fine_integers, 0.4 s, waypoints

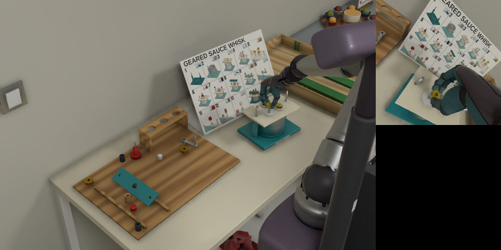R 511 -363 159, 0 0 -100, 99 -12 0, 13, tips 15 31 124, 24 59 125, 6 60 125, -10 43 56, -22 42 51. Base. Camera -365 906 1248, 57 -55 -62, -70 -71 -1
51074,-36257,15886,23519,20822,-78,1328,1513,3142,12410,2374,5898,12545,619,6042,12530,-970,4316,5577,-2172,4175,5095,0,0,0

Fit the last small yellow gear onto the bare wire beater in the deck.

50916,-36182,14852,23485,20795,-55,47,1614,4257,12098,2270,5393,12391,581,5345,12232,-980,4341,5559,-2121,4131,5152,-10,-7,0
